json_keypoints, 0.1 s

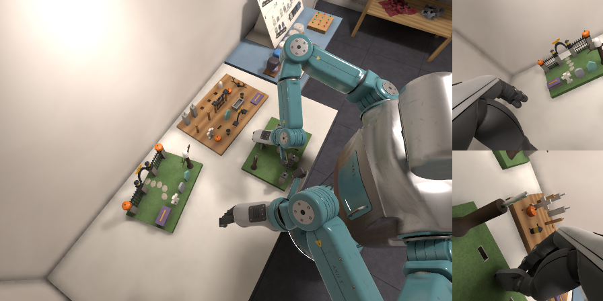R 441 -224 71, -17 -32 -93, 92 -40 -3, 4, tips 16 36 125, 21 56 125, 4 54 126. L 535 142 322, 0 0 -100, -100 0 0, 96, tips 15 12 123, 21 -106 124, 4 -106 125. Base. Camera 576 255 941, 2 -45 -89, -100 0 -2
{"right": {"points": [461.2, -184.7, 182.8, 429.9, -218.7, 71.3, 451.8, -228.3, 70.7], "thumb": [15.8, 36.2, 124.8], "index": [20.6, 56.0, 125.3], "middle": [4.5, 54.2, 126.4]}, "left": {"points": [535.3, 142.2, 442.5, 477.3, 142.2, 322.5, 593.3, 142.2, 322.5], "thumb": [15.2, 12.0, 123.1], "index": [21.2, -105.7, 124.2], "middle": [4.1, -106.2, 125.3]}, "base": [0.0, 0.0, 0.000]}

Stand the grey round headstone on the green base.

{"right": {"points": [461.2, -184.8, 176.7, 431.8, -219.5, 65.3, 450.1, -227.5, 64.7], "thumb": [16.2, 49.5, 120.3], "index": [20.5, 48.7, 122.6], "middle": [4.4, 48.2, 123.6]}}
